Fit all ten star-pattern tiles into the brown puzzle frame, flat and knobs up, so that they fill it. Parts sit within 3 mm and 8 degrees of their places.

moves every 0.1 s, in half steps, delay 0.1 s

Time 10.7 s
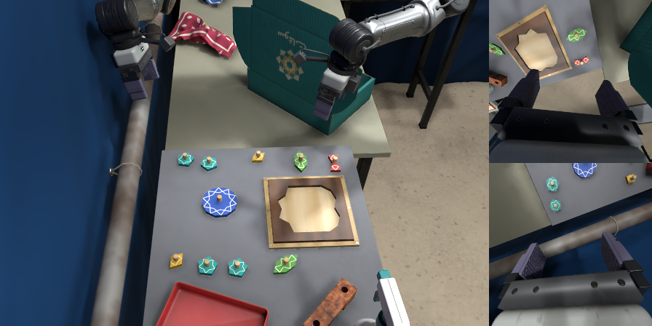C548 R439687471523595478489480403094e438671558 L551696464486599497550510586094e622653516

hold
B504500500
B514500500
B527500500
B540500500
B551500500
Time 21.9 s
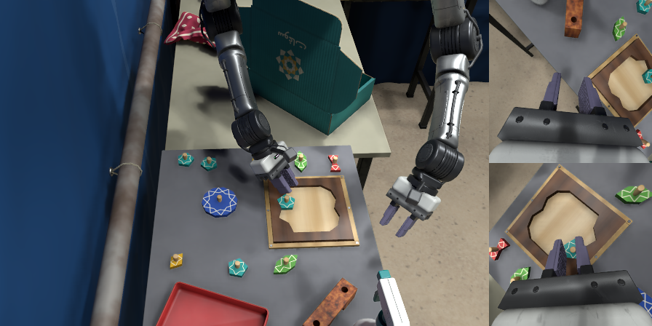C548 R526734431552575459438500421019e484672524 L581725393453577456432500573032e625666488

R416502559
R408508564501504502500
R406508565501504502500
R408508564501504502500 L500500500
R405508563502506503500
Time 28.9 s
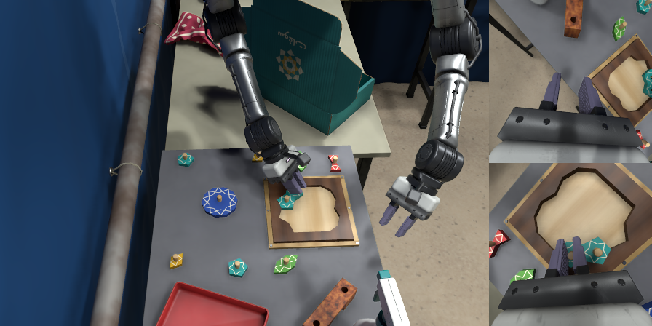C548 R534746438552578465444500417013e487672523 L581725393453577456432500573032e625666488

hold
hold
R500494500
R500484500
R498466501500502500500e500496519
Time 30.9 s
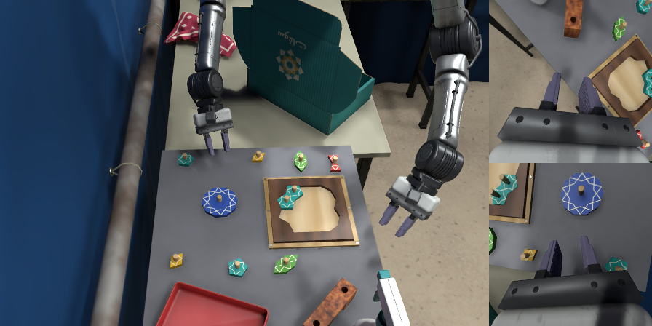C548 R480736464517578440404500473032e479656559 L581725393453577456432500573032e625666488

R408506545500530500500
R416506542500524500500e466484522
R431504533500518500500
R455502522500510500500
R477502512500506500500
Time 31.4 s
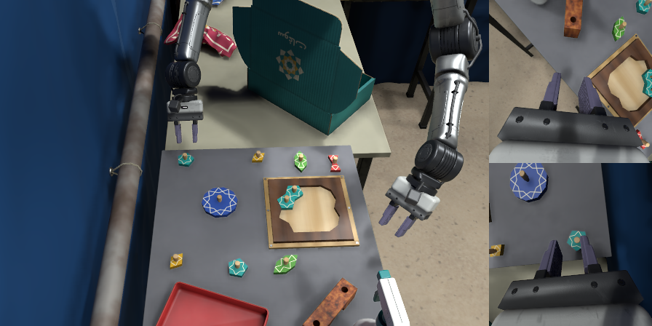C548 R458737474503578438400501495032e473651565 L581725393453577456432500573032e625666488

hold
hold
hold
hold
R500510493500500500490
R502520484
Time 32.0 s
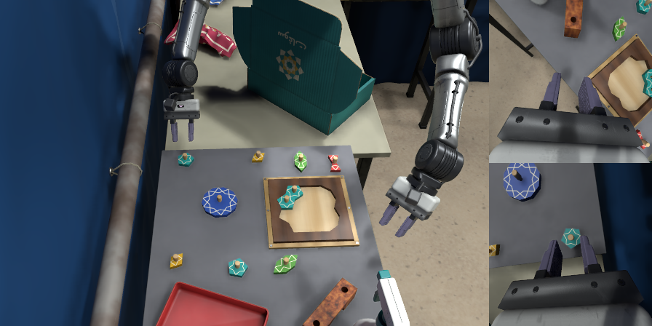C548 R456738475502578438400500497032e472651566 L581725393453577456432500573032e625666488

R503532472
R504542466
R502538470
R501524480
R500512493
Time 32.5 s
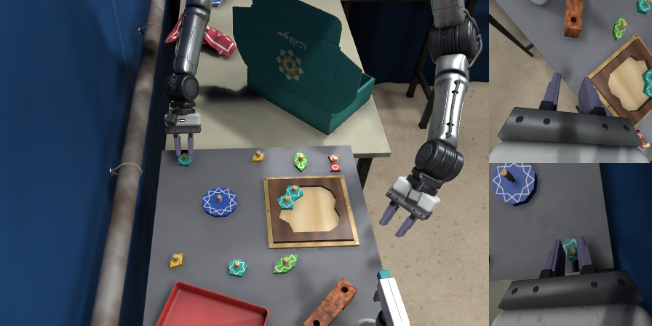C548 R457746469502578437400501497022e471657558 L581725393453577456432500573032e625666488

R501504497
hold
R500500500501500502478
hold
hold
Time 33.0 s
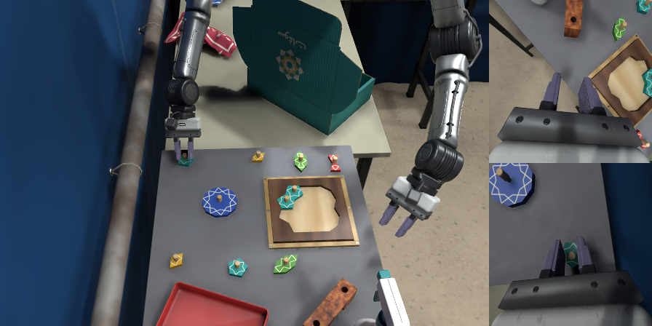C548 R457747468502578438400500497022e472658557 L581725393453577456432500573032e625666488

hold
hold
hold
R500498500
R500486500
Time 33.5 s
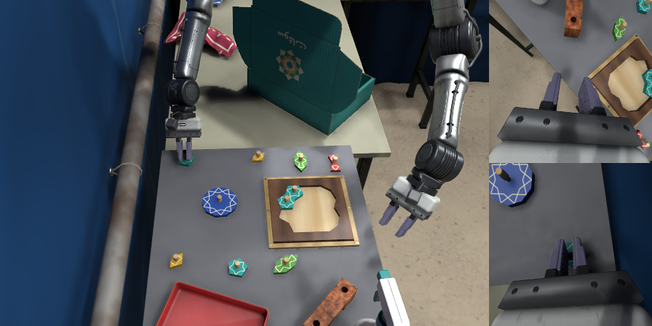C548 R457748468502578438400500497011e472658557 L581725393453577456432500573032e625666488

R502470499500498500500
R508450495500494500500e507484522
R520436487500488500500
R544446469499482498500
R571466452499478498500
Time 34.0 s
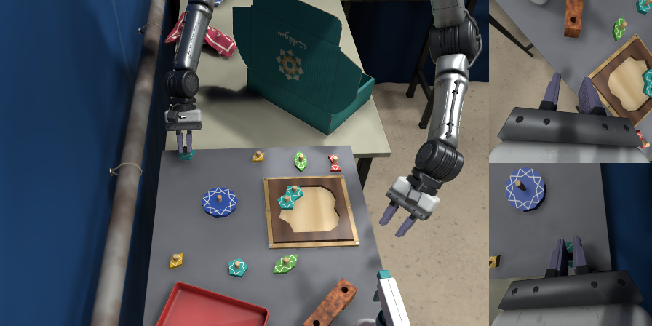C548 R459738466504579438400500492011e474655560 L581725393453577456432500573032e625666488

R589486438500474500500
R595494434500470500500
R596498435500466500500e505532452
R598498437499466498500e500532448
R596498435499464498500e500532441
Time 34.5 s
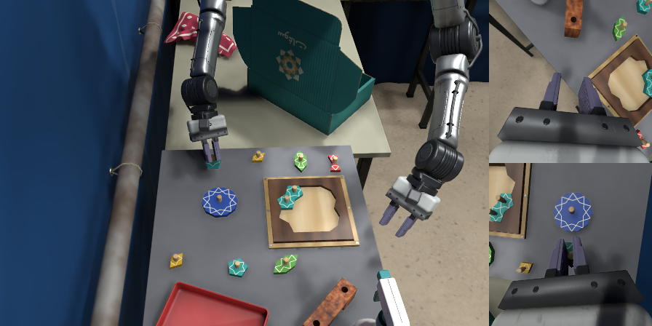C548 R479733453518578440404500471011e480661552 L581725393453577456432500573032e625666488

R596498435500464500500e503532434
R596498435500464500500e505532430
R598498437500466500500e509530425
R596498438500468500500e511526421
R594498439500470500500
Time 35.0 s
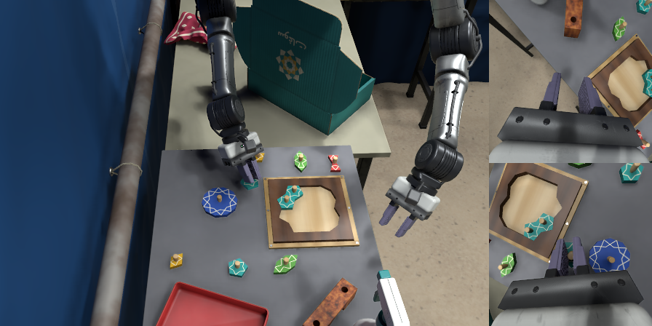C548 R507733434538578450420500440011e481669534 L581725393453577456432500573032e625666488

R590502440500472500500
R580508446500478500500
R555524464500484500500
R531540482502492499500
R513542494
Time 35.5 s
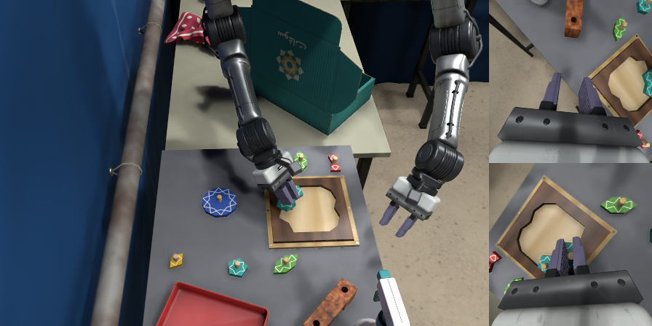C548 R528735420547578460436499423011e487673514 L581725393453577456432500573032e625666488

R503532498
R497518499
hold
hold
hold
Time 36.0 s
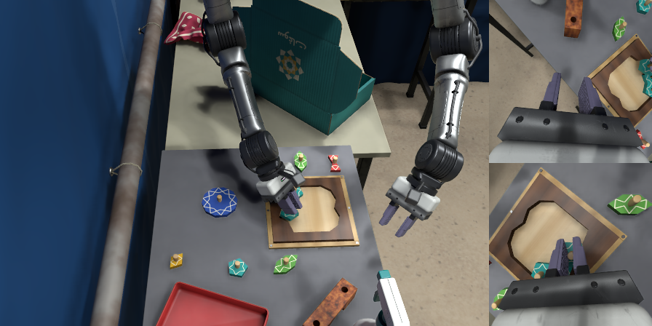C548 R530742419548578461437500423011e487674509 L581725393453577456432500573032e625666488

R501500502
hold
hold
R501500502
R501500502500498500500
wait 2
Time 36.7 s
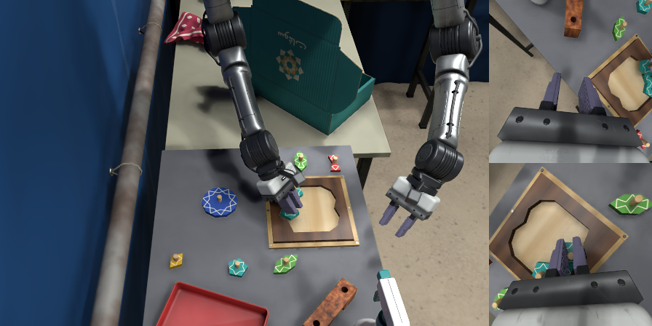C548 R530742419548578461437500422011e487674510 L581725393453577456432500573032e625666488

hold
R500502500497502499500
R499506498
R499510498
R499510498
R497510499
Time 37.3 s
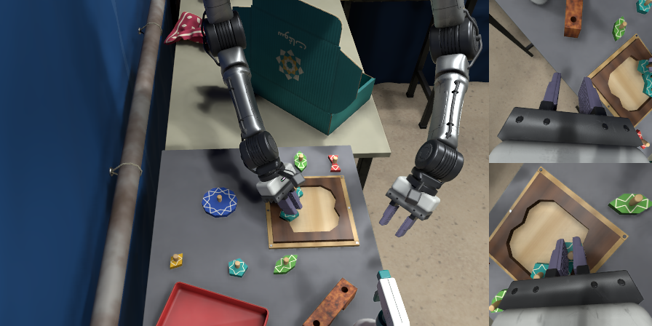C548 R530743419548578460437499423011e486674509 L581725393453577456432500573032e625666488

R496510500
R496510500
R497508499
hold
R500502500
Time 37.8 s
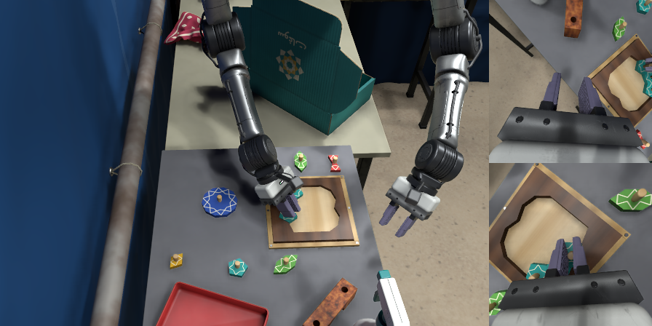C548 R529746419548578460436499423011e486674508 L581725393453577456432500573032e625666488

hold
hold
R500500500500500500510
R500500500500500500507
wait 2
R500494500e494500502
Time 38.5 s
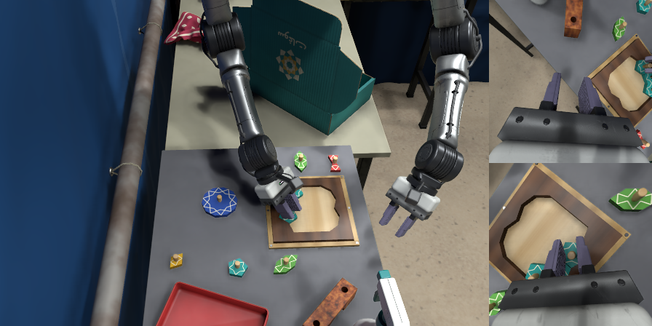C548 R529746419548578460437499423018e486674508 L581725393453577456432500573032e625666488

R500480500e495500508
R496460498e501500516
R494442494500502500500e505498523
R479446482499504498513e496500512
R457468463499506498500e480504487
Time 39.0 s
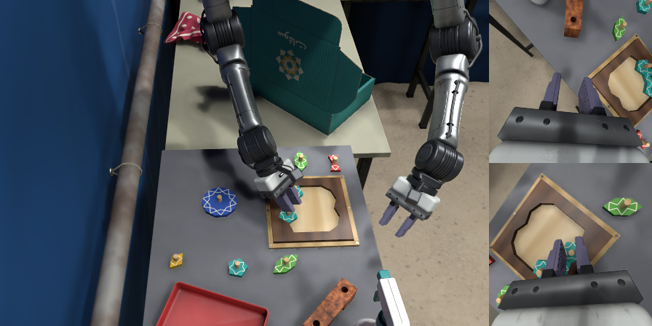C548 R528737418548578459436499423018e485674511 L581725393453577456432500573032e625666488

R434492445498508497500
R419504433498510497500
R414512429498510497500
R412512426496510498500
R414512429496510498500
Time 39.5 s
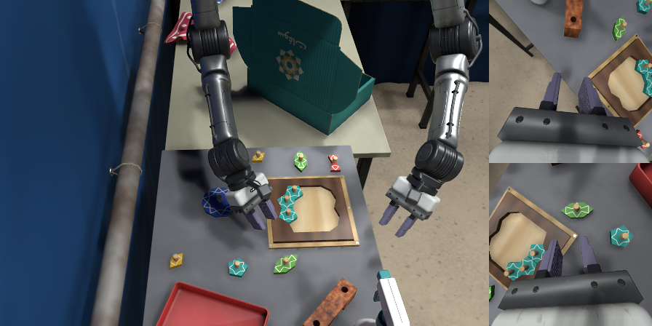C548 R509736403547576454430500429031e477675502 L581725393453577456432500573032e625666488

R417510434498510497500
R433508448498508497500
R455506463
R476504482e480496480
R490502492
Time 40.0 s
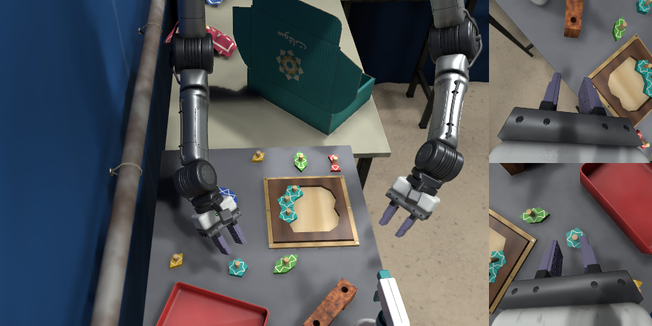C548 R492738389545574450426500433031e468675489 L581725393453577456432500573032e625666488

R497500499
hold
hold
R506508494500500500490
R511518488
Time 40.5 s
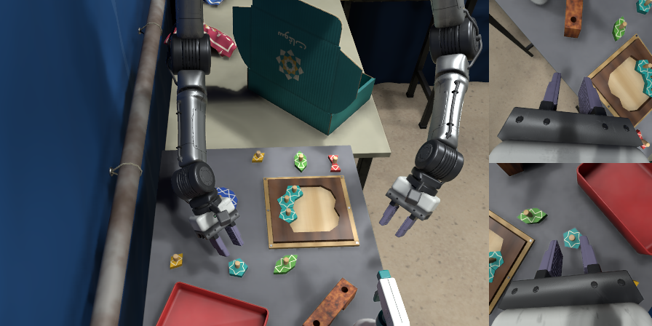C548 R491738388545574450426500433031e466674488 L581725393453577456432500573032e625666488

R519532478
R523540473
R523534476
R516522485
R506512494
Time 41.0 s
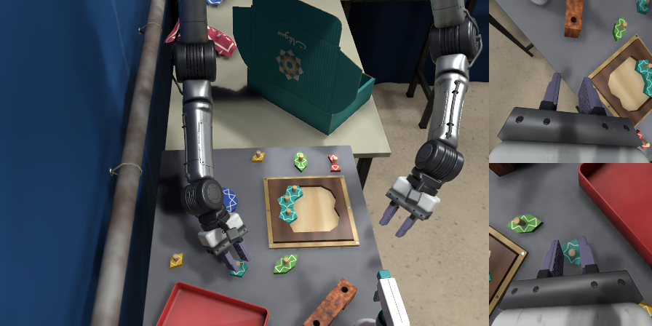C548 R496746383546573450426500433023e470672478 L581725393453577456432500573032e625666488

hold
hold
R500500500501502502478
hold
R502500499500500500500
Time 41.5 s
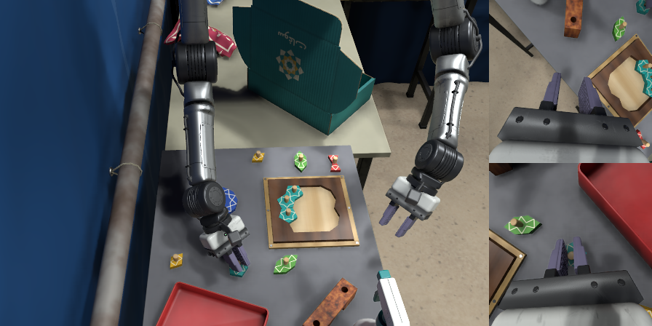C548 R497747382544574450425500434012e471672476 L581725393453577456432500573032e625666488

hold
R500498500
R500488500
R500472500
R508448505500498500500
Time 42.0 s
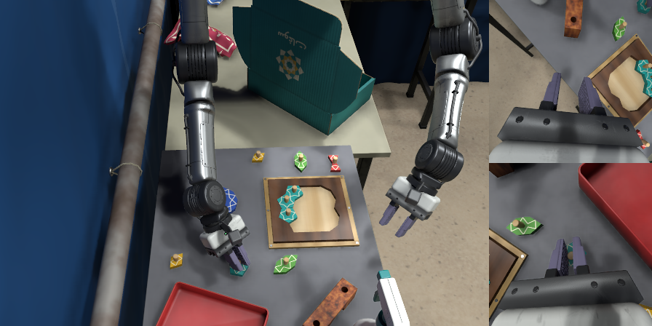C548 R497745382545574450425500433011e471672476 L581725393453577456432500573032e625666488

R519436514500494500500
R542446532500490500500
R567466549499486498500
R586484563499484498500e525508550
R590494566500484500500e526504548
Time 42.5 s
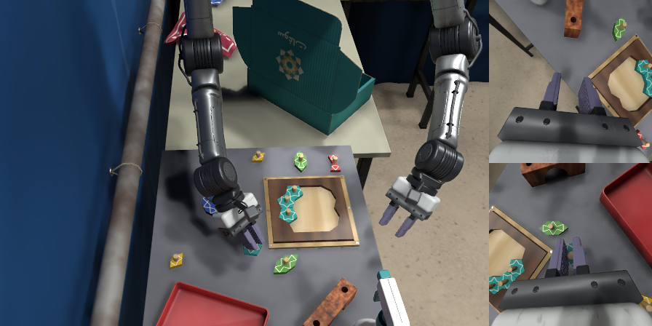C548 R507733390549574453431500428011e474674488 L581725393453577456432500573032e625666488

R591498567500484500500
R593498566500484500500
R587502565500484500500
R575508557502488499500
R552524540502492499500
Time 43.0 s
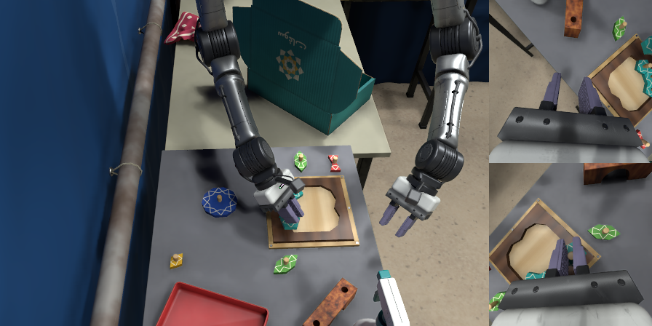C548 R531733407554574461442499419011e482675500 L581725393453577456432500573032e625666488

R531542523500494500500
R510542508
R501532502
R498518501
hold
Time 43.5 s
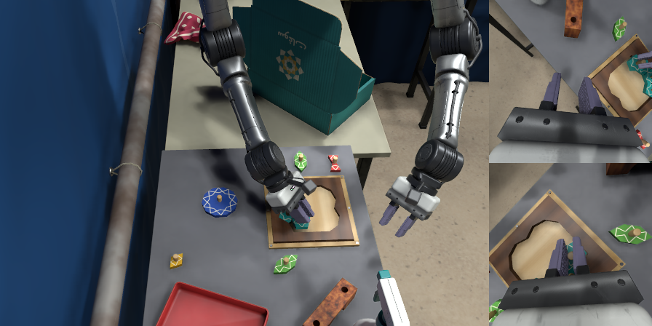C548 R537742412556574463445500417011e486674500 L581725393453577456432500573032e625666488

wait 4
R501500497
hold
hold
hold
R498502501
R498504501
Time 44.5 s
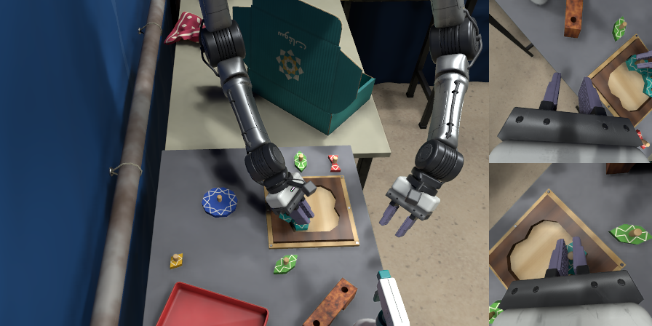C548 R537742411556574463445500417011e486674499 L581725393453577456432500573032e625666488

R498508501
R497512499
R496512498
R494510499
R497508499
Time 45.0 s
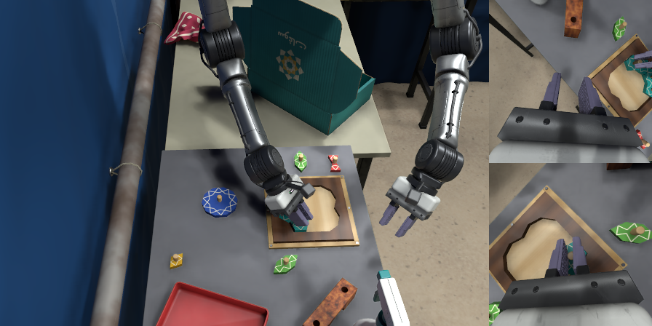C548 R536744411556574463445500417011e485674498 L581725393453577456432500573032e625666488

R500508500
R500506500
hold
hold
R500500500499500498510
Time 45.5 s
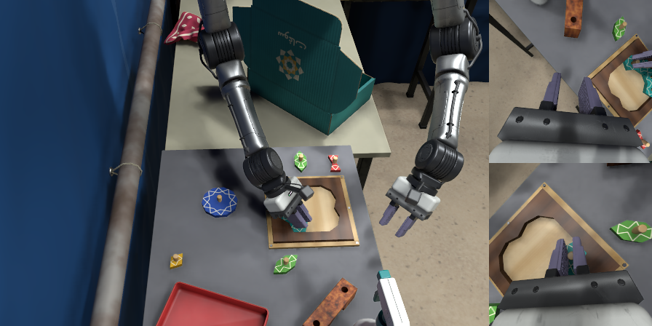C548 R535746411556574463445500417011e485674497 L581725393453577456432500573032e625666488

R500500500499500498507
hold
hold
hold
hold
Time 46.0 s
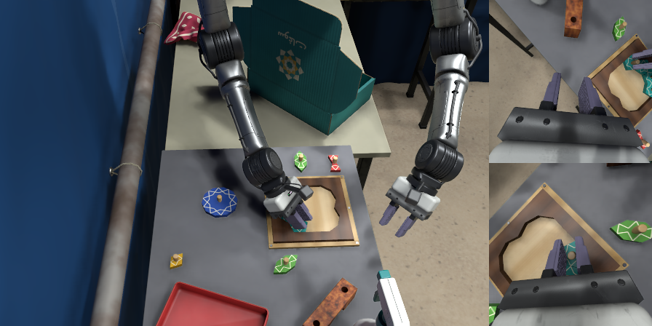C548 R535746411556573462445500417018e484674497 L581725393453577456432500573032e625666488

R500494500
R500482500e493502507
R497464499500502500500
R494446499500506500500
R481446496502512499514
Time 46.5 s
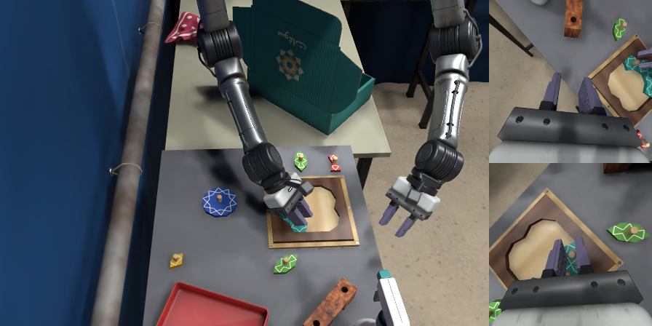C548 R535740411556573462444500417018e484674499 L581725393453577456432500573032e625666488

R460462490502518499500
R434482483500524500500
R415498479501530502500
R407506477501534502500e487502513
R408506479498536501500e491502513
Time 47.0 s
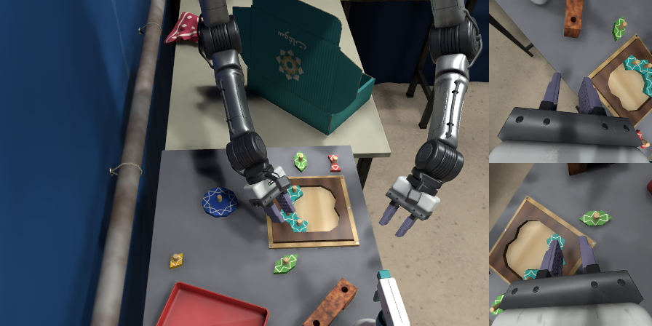C548 R520734408547574452428501431032e484674506 L581725393453577456432500573032e625666488

R412506481498536501500e500500512
R416506480500538500500e508498505
R415506479500538500500
R416506480500536500500
R414506481500536500500
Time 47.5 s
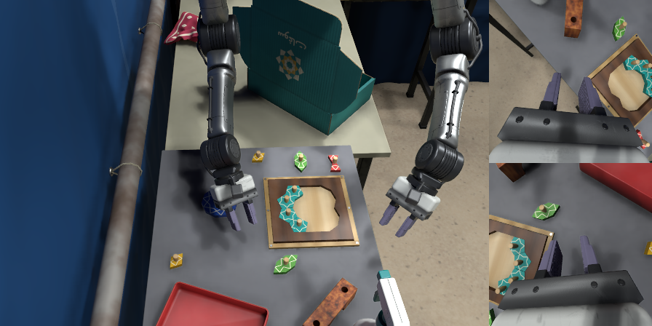C548 R497735402528574439409500459032e483674508 L581725393453577456432500573032e625666488

R414506481501538502500
R410506482501538502500e510500482
R404508481500536500500
R402506480500534500500
R409506480500530500500
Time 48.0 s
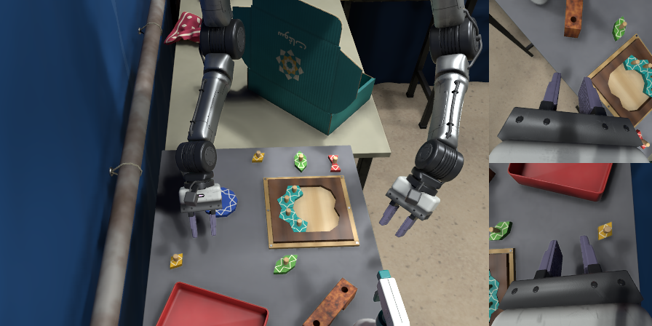C548 R472737397507574433400500491032e486674504 L581725393453577456432500573032e625666488

R428506484501522502500
R449504490501514502500
R473500496500508500500
R490500499
hold
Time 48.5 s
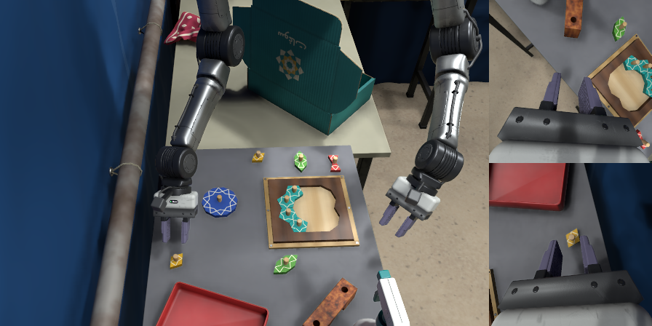C548 R458738394496574433400500506032e484674498 L581725393453577456432500573032e625666488

hold
hold
R500508493500500500490
R501518483
R499532469
R498540463e473498451
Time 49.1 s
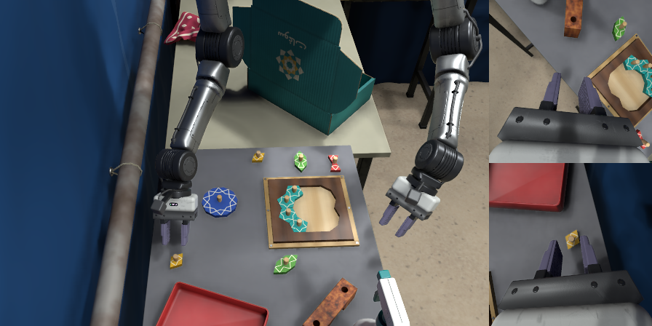C548 R458740393496574433400500506032e484674496 L581725393453577456432500573032e625666488

R497534469e475498457
R498522478e485496469
R501512490e494498483
Re497498495
R501500502501500502500
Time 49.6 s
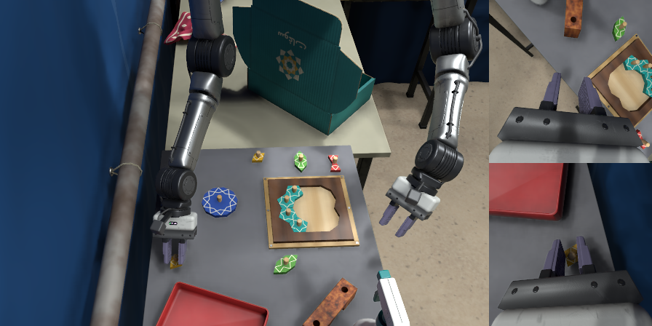C548 R458747386496574433400500506022e479674486 L581725393453577456432500573032e625666488

R500500500501500502478
hold
hold
hold
hold
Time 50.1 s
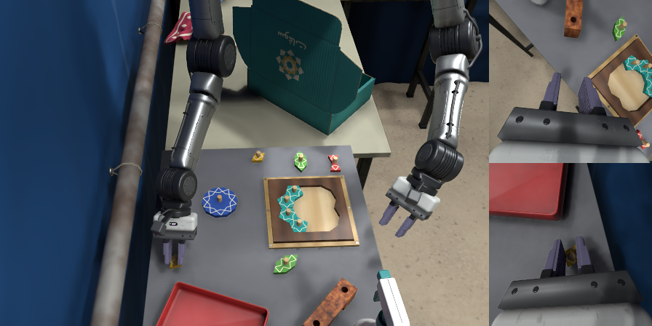C548 R457747386496574433400500506015e479673486 L581725393453577456432500573032e625666488

hold
hold
hold
R500488500
R501472502500498500500
R508452505500492500500
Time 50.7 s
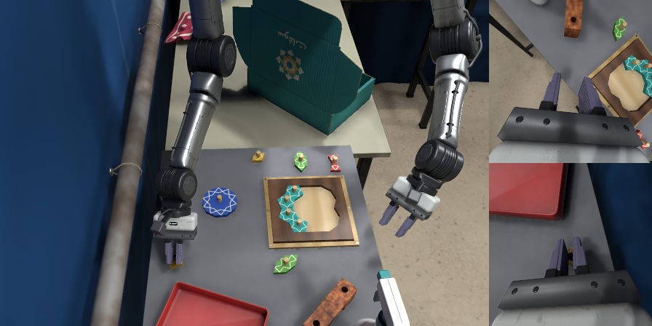C548 R457746386496574433400500506011e480674486 L581725393453577456432500573032e625666488

R519438511500484500500
R541446523500474500500e494508554
R564466537499468498500e490508561
R575484547499466498500e486504559
R580494546499464498500
